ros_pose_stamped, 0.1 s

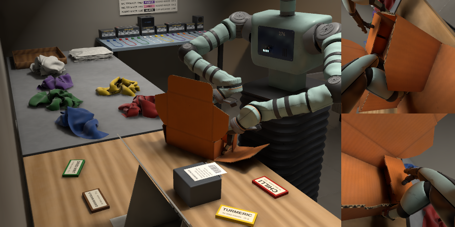R 452 -78 68, 20 -16 -97, 84 -48 25, 81, tips 13 6 105, 21 112 90, 5 87 102. L 504 93 15, 35 1 -94, -18 98 -6, 0, tips 12 -23 104, 17 -33 102, 4 -33 102. Base. Camera 1447 1009 686, -57 -74 -37, -79 62 -2
right_pose: {position: {x: 0.4524, y: -0.0780, z: 0.0685}, orientation: {x: 0.860, y: 0.495, z: 0.046, w: 0.119}}
right_gripper: {position: 0.0806}
right_thumb: {thumb_x: 0.0132, thumb_y: 0.0064, thumb_z: 0.1050}
right_index: {index_x: 0.0209, index_y: 0.1123, index_z: 0.0904}
right_middle: {middle_x: 0.0055, middle_y: 0.0874, middle_z: 0.1025}
left_pose: {position: {x: 0.5044, y: 0.0930, z: 0.0149}, orientation: {x: -0.094, y: 0.980, z: -0.011, w: 0.177}}
left_gripper: {position: 0.0000}
left_thumb: {thumb_x: 0.0122, thumb_y: -0.0235, thumb_z: 0.1037}
left_index: {index_x: 0.0170, index_y: -0.0332, index_z: 0.1021}
left_middle: {middle_x: 0.0040, middle_y: -0.0331, middle_z: 0.1023}
base: {forward: 0.0000, left: 0.0000, turn_left: 0.000}

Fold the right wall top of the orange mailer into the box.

right_pose: {position: {x: 0.4537, y: -0.0782, z: 0.0659}, orientation: {x: 0.862, y: 0.493, z: 0.043, w: 0.111}}
right_gripper: {position: 0.0656}
right_thumb: {thumb_x: 0.0122, thumb_y: 0.0113, thumb_z: 0.1049}
right_index: {index_x: 0.0211, index_y: 0.1139, index_z: 0.0887}
right_middle: {middle_x: 0.0049, middle_y: 0.0820, middle_z: 0.1038}
left_pose: {position: {x: 0.5044, y: 0.0937, z: 0.0093}, orientation: {x: -0.093, y: 0.980, z: -0.012, w: 0.176}}
left_thumb: {thumb_x: 0.0155, thumb_y: -0.0484, thumb_z: 0.0944}
left_index: {index_x: 0.0139, index_y: -0.0190, index_z: 0.0931}
left_middle: {middle_x: 0.0050, middle_y: -0.0242, middle_z: 0.0953}
base: {forward: -0.0001, left: 0.0001, turn_left: 0.000}
